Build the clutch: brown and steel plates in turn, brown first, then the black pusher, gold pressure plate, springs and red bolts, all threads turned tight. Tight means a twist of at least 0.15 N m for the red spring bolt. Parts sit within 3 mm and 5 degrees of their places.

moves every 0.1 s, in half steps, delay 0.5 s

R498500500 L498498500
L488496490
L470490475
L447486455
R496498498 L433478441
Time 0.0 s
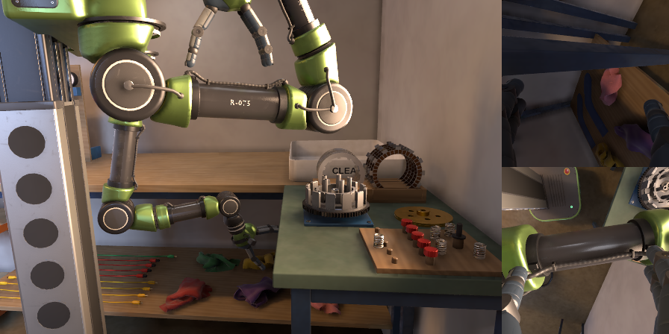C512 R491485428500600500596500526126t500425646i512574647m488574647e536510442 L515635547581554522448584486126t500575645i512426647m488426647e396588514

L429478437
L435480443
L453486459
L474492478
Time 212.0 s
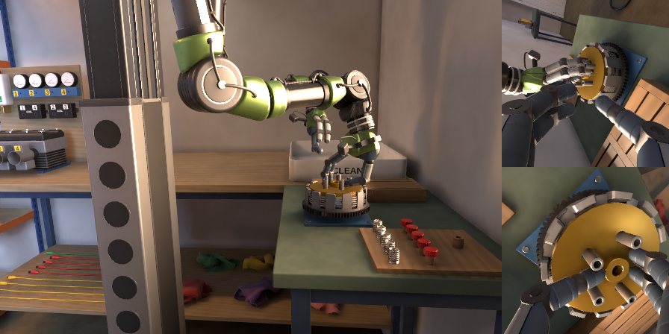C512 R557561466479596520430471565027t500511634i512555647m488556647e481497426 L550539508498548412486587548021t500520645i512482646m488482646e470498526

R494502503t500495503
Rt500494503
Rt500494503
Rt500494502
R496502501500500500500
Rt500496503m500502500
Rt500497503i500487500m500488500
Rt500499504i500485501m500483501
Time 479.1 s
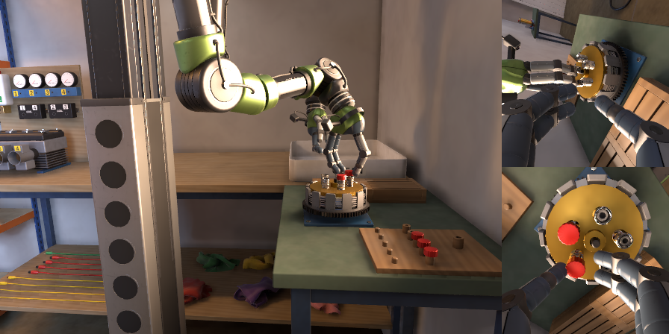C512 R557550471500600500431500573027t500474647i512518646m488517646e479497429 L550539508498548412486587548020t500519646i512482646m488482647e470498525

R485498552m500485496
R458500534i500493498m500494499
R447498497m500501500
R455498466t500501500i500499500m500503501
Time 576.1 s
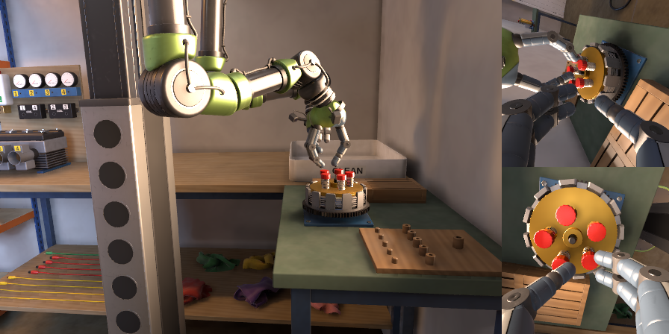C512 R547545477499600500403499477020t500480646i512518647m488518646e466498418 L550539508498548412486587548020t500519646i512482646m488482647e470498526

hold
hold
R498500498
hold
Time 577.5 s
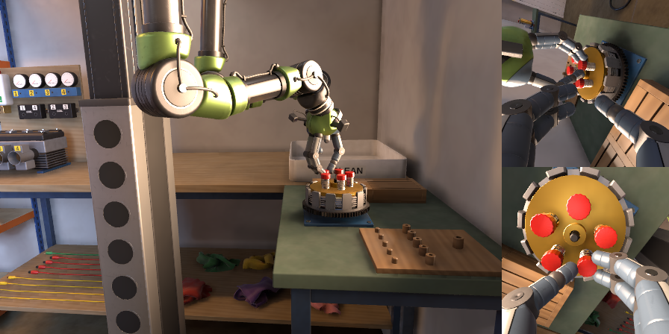C512 R546550478500600500411500455014t500484646i512515647m488515647e463498416 L549539508498548412486587548020t500519646i512482646m488482647e470498526

R498502500500524500500i500485494m500487495
R498502500500564500500t500517492m500488495
R498502498500600500500t500518492m500487495
R498502498500620500500t500521490i500483493m500485494
R500500498500626498500t500523488i500481492m500484493
R500500498500626498500t500524487m500483492
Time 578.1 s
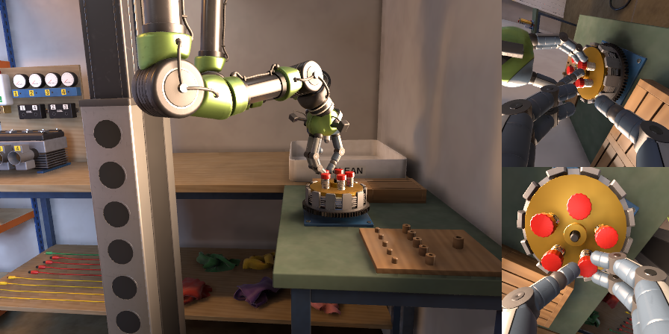C512 R546550478500600500411500455010t500486644i512514646m488513646e463498416 L550539508498548412486587548020t500519646i512482646m488482647e470498526

R498500498498626498500
R498500498500626500500t500524488i500480492
R500500498498604500500
R500500498498564500500
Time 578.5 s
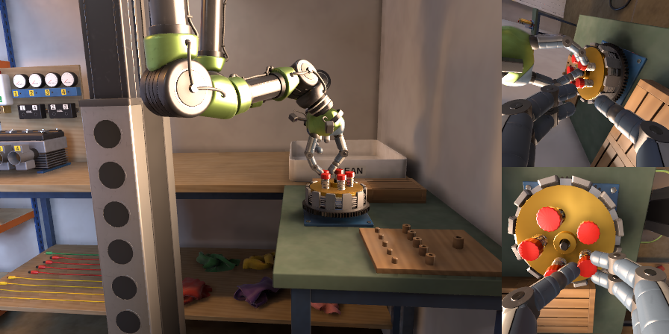C512 R546550477499600500401499511010t500486644i512514646m488513646e466498418 L550539508498548412486587548020t500519646i512482646m488482647e470498526

hold
hold
hold
R498470498t500518492i500484494m500487495
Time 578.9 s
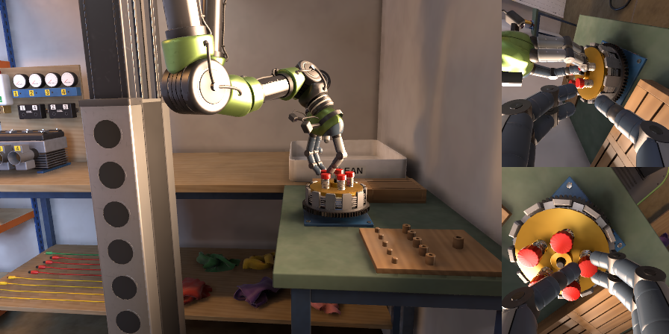C512 R546550477500600501435499576010t500486644i512514646m488513646e474498427 L549539508498548412486587548020t500519646i512482646m488482647e470498526

R498446496500496498500t500506497i500495498m500495498
R506452485500464498500t500499500i500501500m500500499
R512484470500428500500t500488504i500507501m500507502
R519506459500400500500t500489504m500509503
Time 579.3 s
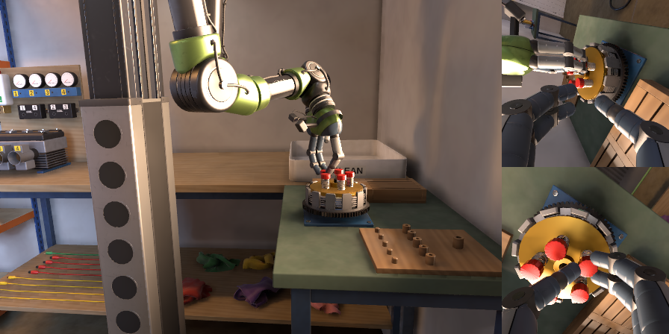C512 R546550477500600500450500587009t500487644i512514646m488513646e478497430 L549539508498548412486587548020t500519646i512482646m488482647e470498526

R520506455500392500500t500493502i500505501
R522500455500390498500m500504500
R523498457500390498500m500502500
R523498457500390498500t500499500i500501500
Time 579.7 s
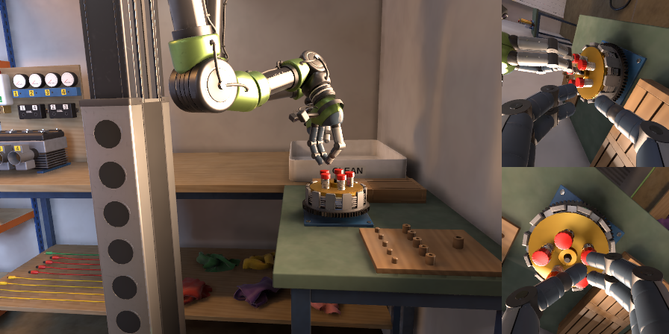C512 R547544476500600500446500584000t500493641i512510645m488508644e477497429 L550539508498548412486587548020t500519646i512482646m488482647e470498526

R519500461502396498500
R511502476502428498500
R503506494502462498500
R495520505500488498500
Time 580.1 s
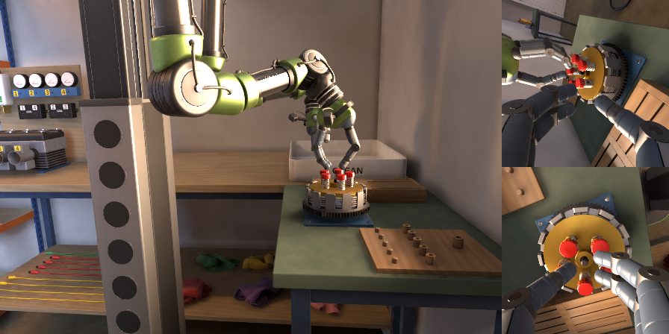C512 R551545468499600500404499528019t500482645i512518647m488517646e469498421 L549539508498548412486587548020t500519646i512482646m488482647e470498526

R493532507
R492528503
hold
hold
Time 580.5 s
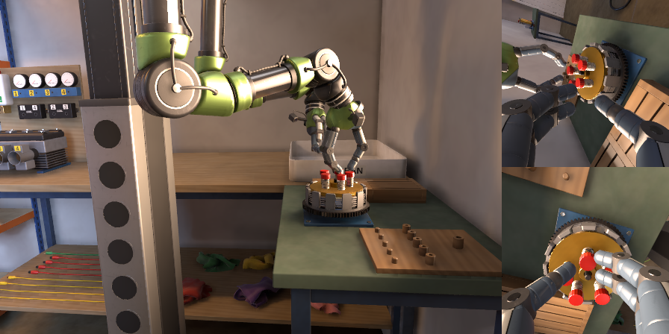C512 R554545463500600500403500474020t500481645i512518647m488518646e462498417 L549539508498548412486587548020t500519646i512482646m488482647e470498526

R498500500m500501500
Rm500502501
Rt500503501i500496500m500497501
Rt500504500i500495500m500496500
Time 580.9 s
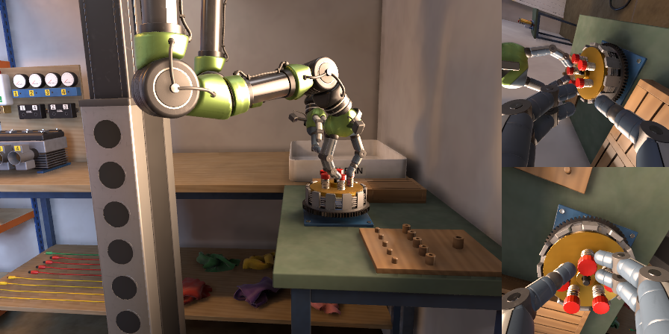C512 R554550464500600500404500471020t500481645i512518647m488518646e462498416 L550539508498548412486587548020t500519646i512482646m488482647e470498526

R496500502t500505500i500495500m500495500
Rt500506500i500494500m500499500
Rt500509496i500493497m500493497
Rt500518491i500486494m500486494
R498500502t500525486i500480490m500480491
R498500502
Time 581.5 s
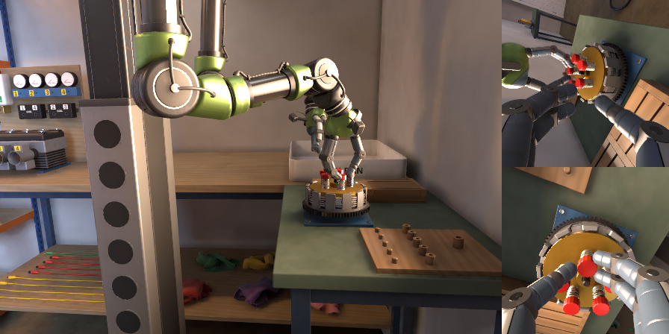C512 R554550464500600500404500471016t500483646i512516647m488516647e462498416 L549539508498548412486587548020t500519646i512482646m488482647e470498526

R498500500500506500500t500524487i500480491
R498502500500542500500
R498502500500582500500
R498500498500612500500
R500500498500622500500
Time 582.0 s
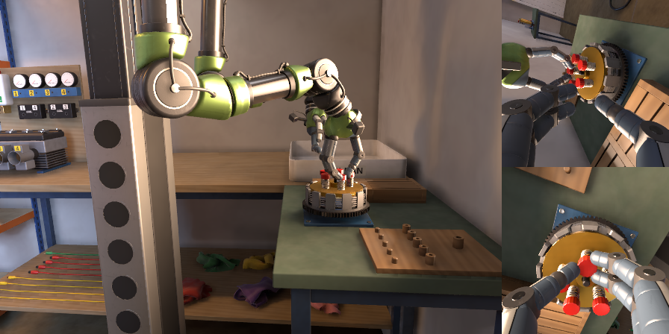C512 R554550464500600500404500471010t500486645i512514646m488513646e462498416 L550539508498548412486587548020t500519646i512482646m488482647e470498526

R500500498500624498500
R498500498498626498500
R498500498498626498500
R500500498498620500500
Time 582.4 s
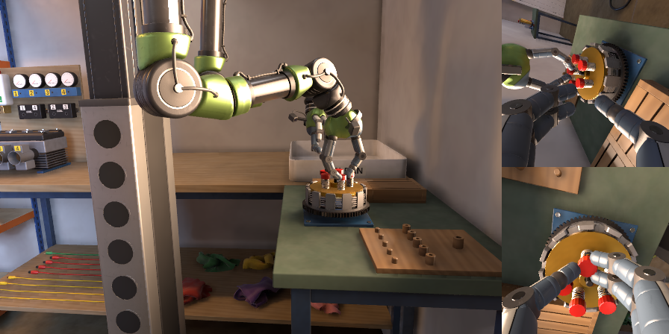C512 R554550464499600500400499491010t500486644i512514646m488512646e463498417 L549539508498548412486587548020t500519646i512482646m488482647e470498526

R500500498498584500500
hold
R502500502500514498500
R502500502t500523488m500479491
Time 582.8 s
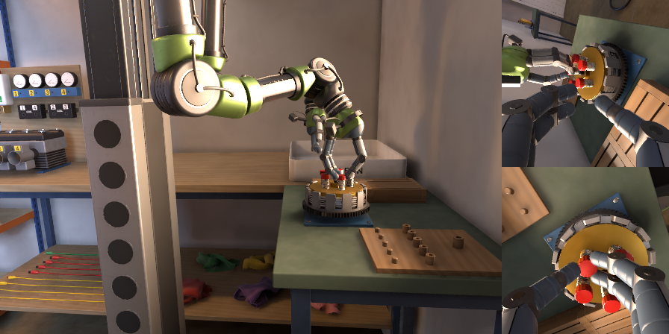C512 R554550463500600500420499560010t500486644i512514646m488513646e471498422 L549539508498548412486587548020t500519646i512482646m488482647e470498526

hold
R502494502t500518492i500486494m500484494
R502470502t500506497i500495498m500494498
R501446504500496500500t500499500i500501500m500501500
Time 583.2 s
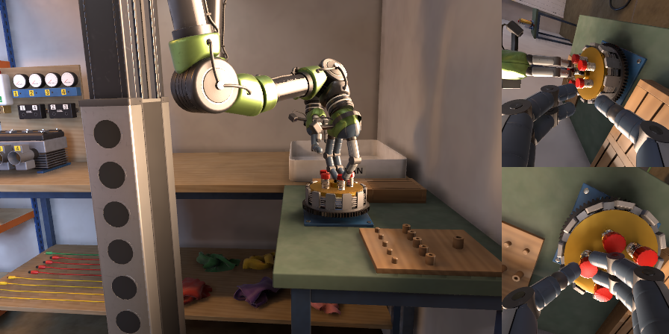C512 R553550463499600500463500593009t500487644i512512646m488514646e478497428 L549539508498548412486587548020t500519646i512482646m488482647e470498526

R505452520500458500500t500498500i500502500m500501500
R502484534500414500500t500494502i500506501m500506501
R502506546500380500500t500495501
R502506548500368500500t500496501
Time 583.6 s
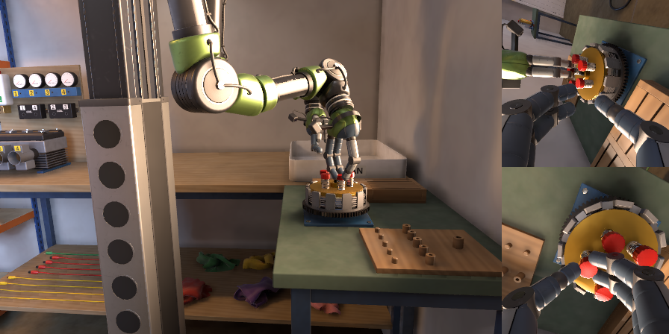C512 R553550463500600500464500593010t500486644i512512646m488514646e478497428 L549539508498548412486587548020t500519646i512482646m488482647e470498526

R504500550500366500500t500497501i500502500
R504500550502366500500m500501500
R505500552502366500500i500501500
R504500548504374498500t500499500
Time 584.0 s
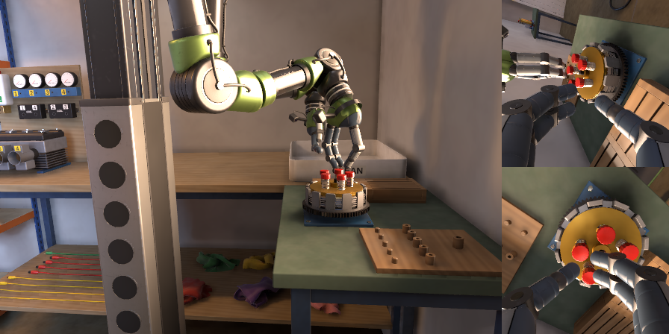C512 R555545467499600500437500578014t500485644i512515646m488516647e477498427 L550539508498548412486587548020t500519646i512482646m488482647e470498526

R502500530504412498500
R499506508504454498500
R497520492
R497532490
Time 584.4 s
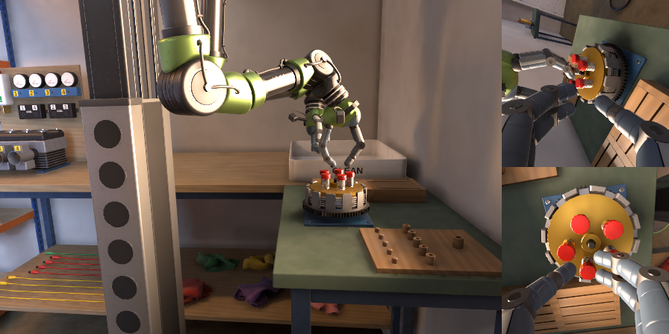C512 R555545476498600499400499508019t500481645i512518647m488518647e473498424 L549539508498548412486587548020t500519646i512482646m488482647e470498526

R497526492
R498514496
hold
hold
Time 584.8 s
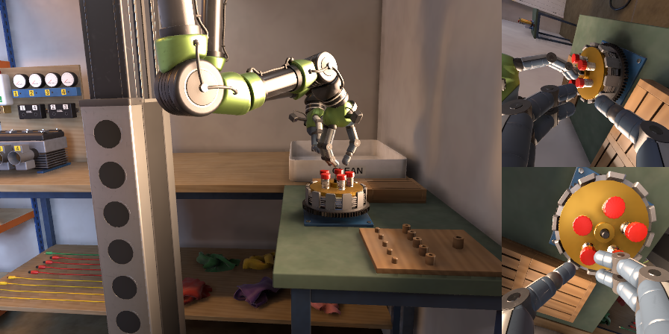C512 R556546480500600499408500460020t500481645i512518647m488518647e471498422 L550539508498548412486587548020t500519646i512482646m488482647e470498526

hold
hold
hold
R496500499
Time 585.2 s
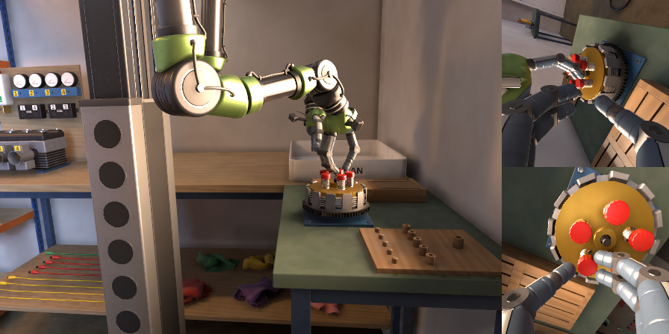C512 R556550479500600500408500460020t500481645i512518647m488518646e470498421 L549539508498548412486587548020t500519646i512482646m488482647e470498526

Rm500501500
hold
Rm500502501
R498500498m500503501
hold
Rt500504500i500496500m500498501
Ri500495500m500496500
Rt500505500i500495500m500496500
R498498500t500499500i500499500m500495500
Rt500501500i500499500m500499500
Rt500510496i500492497m500493497
Rt500520491i500484493m500487494
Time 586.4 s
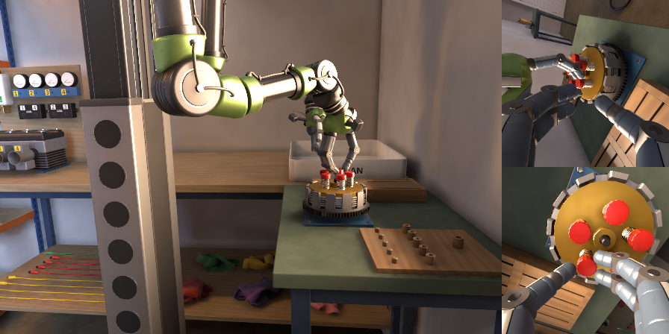C512 R556550479500600500408500460019t500481645i512518647m488517646e470498421 L549539508498548412486587548020t500519646i512482646m488482647e470498526

R498500500t500526486i500478490m500481491
R498502498500506498500
R498502498500542500500t500523488
R498500498500584500500
R499500496500616500500
R499500496500626498500
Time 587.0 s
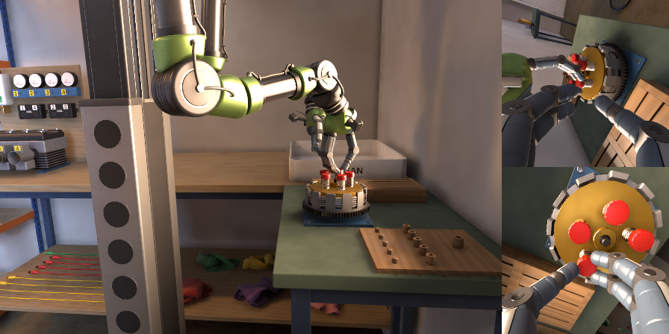C512 R556550479500600500408500460010t500485645i512514646m488512646e470498421 L550539508498548412486587548020t500519646i512482646m488482647e470498526

R499500496500630498500
R499500496500630498500
R499500496500630498500
R499500496498622498500
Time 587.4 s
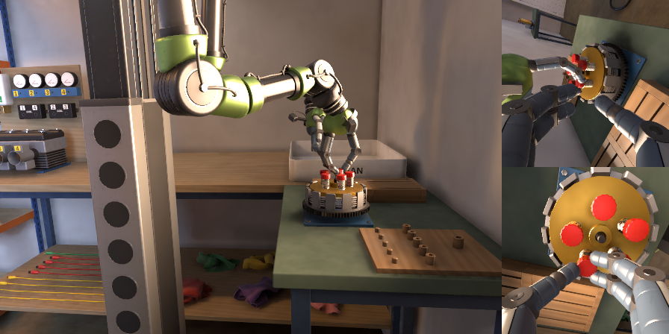C512 R556550479499600500401499489009t500486644i512513646m488511646e471498422 L549539508498548412486587548020t500519646i512482646m488482647e470498526

R499500496498586500500
hold
R500500498500514500500
hold
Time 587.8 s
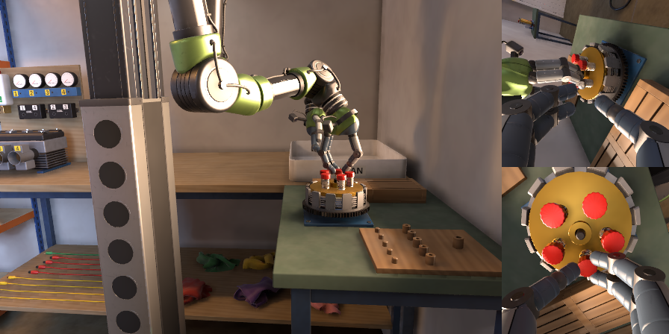C512 R556550479500600501421500562009t500486644i512514646m488511646e478497429 L549539508498548412486587548020t500519646i512482646m488482647e470498526

hold
R500470498t500517492i500485494m500486494
R496446497500494500500t500506498i500495498m500495498
R486452488500458500500t500499500i500501500m500500499
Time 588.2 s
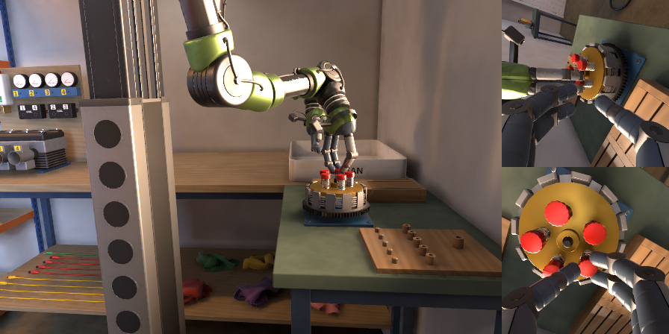C512 R556550478500600499457500590009t500486644i512513646m488512646e485495436 L549539508498548412486587548020t500519646i512482646m488482647e470498526

R475484475500418500500t500488504i500507501m500508502
R465506466500386500500i500509502m500510502
R463506462500376500500t500494502
R463500462500374500500t500496501
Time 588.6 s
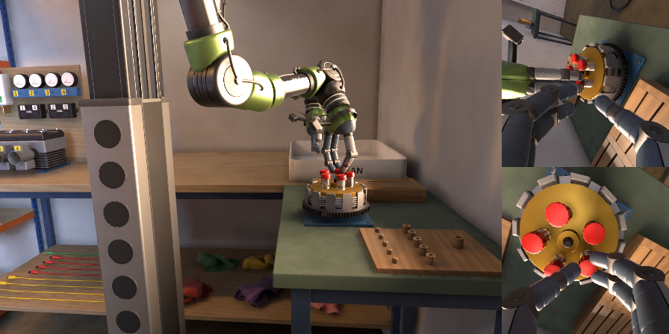C512 R556549478500600500458500591004t500491642i512513646m488512646e485495436 L550539508498548412486587548020t500519646i512482646m488482647e470498526

R463500464500376500500
R465498466500376500500i500501500
R468498468502384498500
R479500481502418498500
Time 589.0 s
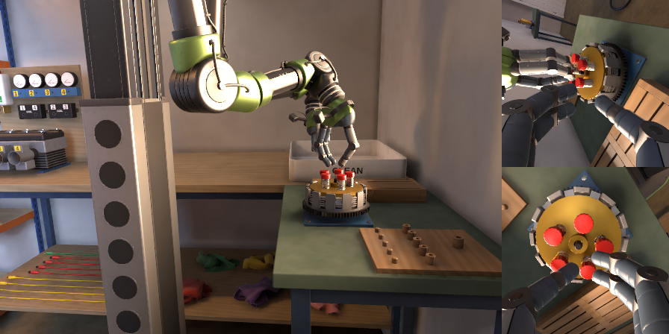C512 R552545475500600500420500561015t500484644i512516646m488516646e477497429 L549539508498548412486587548020t500519646i512482646m488482647e470498526

R493506493502458498500
R502520504
R505532505
R502528504
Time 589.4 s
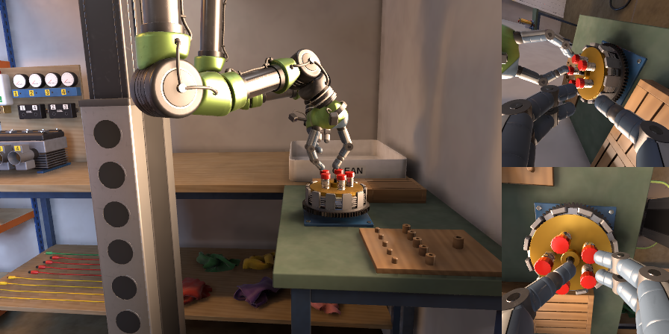C512 R546545469499600499401499489020t500481645i512518647m488518646e463498416 L549539508498548412486587548020t500519646i512482646m488482647e470498526

hold
R498504500
hold
hold
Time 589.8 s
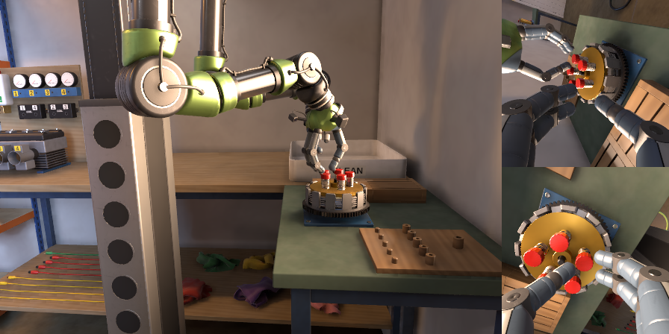C512 R545547467500600500407500463020t500481645i512518647m488518646e457498412 L549539508498548412486587548020t500519646i512482646m488482647e470498526

R498498500t500503500i500496500m500497500
R498498502t500504500i500495500m500496500
Ri500495500
Rt500504500i500499500m500496500
Rt500499500m500496500
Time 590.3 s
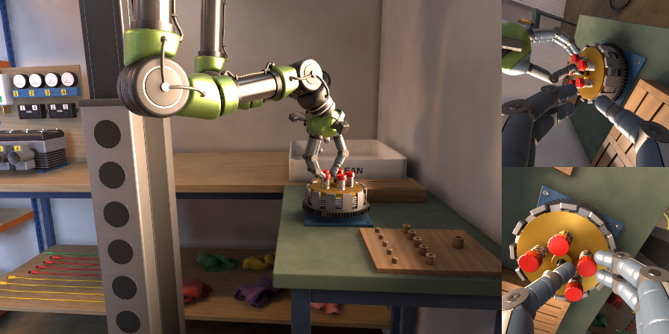C512 R545550468500600500407500463020t500481645i512518647m488518646e457498413 L549539508498548412486587548020t500519646i512482646m488482647e470498526

Rt500501500i500498499m500501500
R498502500t500510496i500490496m500494497
R498502500500506500500t500520491i500483493m500487494
R498502498500540500500t500525487i500478491m500481492
R498502498500580500500i500479491
